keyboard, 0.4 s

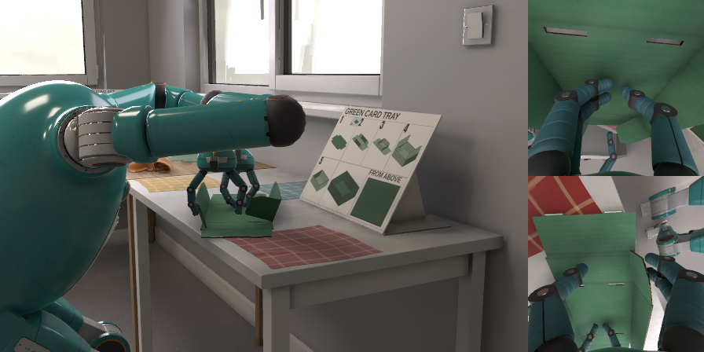R -111 311 1385, -1 100 0, -100 -2 -4, 81, tips 0 -49 145, 12 48 146, -12 49 147. L -66 342 1594, 5 88 -46, 100 -2 7, 11, tips 0 15 145, 12 -12 144, -12 -14 147. Base. Camera 365, 0 17 99, 100 1 0

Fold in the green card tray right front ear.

R> d24 w8 x1 middle 0 -1 1 L> z19
